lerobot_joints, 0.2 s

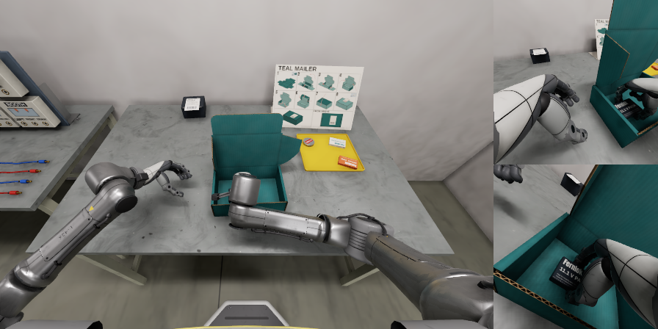R joints 35 18 -69 107 3 -91 77, 536 26 23, 0 -1 -100, 100 5 0, 53, tips 13 19 134, 25 88 136, 7 88 135, -11 43 68. L joints 5 46 -20 127 46 -57 51, 530 222 105, -4 -57 -82, -100 6 0, 60, tips 12 -13 134, 25 -89 136, 6 -89 135, -12 -89 131. Torso joints 794. Base. Head 0 49. Camera 132 2 670, 65 0 -76, 0 -100 0
{"right_j1.pos": 35.1, "right_j2.pos": 18.4, "right_j3.pos": -68.5, "right_j4.pos": 107.2, "right_j5.pos": 2.6, "right_j6.pos": -90.6, "right_j7.pos": 76.6, "right_grip.pos": 51, "right_thumb_x.pos": 13.4, "right_thumb_y.pos": 19.0, "right_thumb_z.pos": 133.8, "right_index_x.pos": 25.3, "right_index_y.pos": 87.9, "right_index_z.pos": 135.6, "right_middle_x.pos": 6.9, "right_middle_y.pos": 87.6, "right_middle_z.pos": 134.7, "right_ring_x.pos": -10.6, "right_ring_y.pos": 43.4, "right_ring_z.pos": 67.8, "left_j1.pos": 4.5, "left_j2.pos": 46.4, "left_j3.pos": -20.2, "left_j4.pos": 127.3, "left_j5.pos": 45.9, "left_j6.pos": -56.9, "left_j7.pos": 50.8, "left_grip.pos": 58, "left_thumb_x.pos": 12.4, "left_thumb_y.pos": -12.8, "left_thumb_z.pos": 134.0, "left_index_x.pos": 24.6, "left_index_y.pos": -88.9, "left_index_z.pos": 135.9, "left_middle_x.pos": 6.2, "left_middle_y.pos": -88.6, "left_middle_z.pos": 135.5, "left_ring_x.pos": -11.6, "left_ring_y.pos": -89.1, "left_ring_z.pos": 131.5, "t1.pos": 794.3, "forward.pos": 0.0, "left.pos": 0.0, "turn_left.pos": 0.0, "pan.pos": 0.0, "tilt.pos": 49.0}

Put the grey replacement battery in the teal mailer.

{"right_j1.pos": 37.8, "right_j2.pos": 18.5, "right_j3.pos": -65.8, "right_j4.pos": 113.6, "right_j5.pos": 5.7, "right_j6.pos": -98.0, "right_j7.pos": 75.5, "right_grip.pos": 36, "right_thumb_x.pos": 12.4, "right_thumb_y.pos": 18.4, "right_thumb_z.pos": 133.8, "right_index_x.pos": 25.8, "right_index_y.pos": 86.4, "right_index_z.pos": 135.6, "right_middle_x.pos": 6.9, "right_middle_y.pos": 85.1, "right_middle_z.pos": 135.2, "right_ring_x.pos": -10.6, "right_ring_y.pos": 43.5, "right_ring_z.pos": 64.8, "left_j1.pos": 4.5, "left_j2.pos": 46.5, "left_j3.pos": -20.1, "left_j4.pos": 127.4, "left_j5.pos": 45.9, "left_j6.pos": -57.0, "left_j7.pos": 50.9, "left_grip.pos": 58, "left_thumb_x.pos": 12.8, "left_thumb_y.pos": -12.6, "left_thumb_z.pos": 134.0, "left_index_x.pos": 24.6, "left_index_y.pos": -89.0, "left_index_z.pos": 135.9, "left_middle_x.pos": 6.2, "left_middle_y.pos": -88.7, "left_middle_z.pos": 135.5, "left_ring_x.pos": -11.6, "left_ring_y.pos": -88.8, "left_ring_z.pos": 130.9, "t1.pos": 793.5, "forward.pos": 0.0, "left.pos": 0.0, "turn_left.pos": 0.0, "pan.pos": 0.1, "tilt.pos": 49.0}
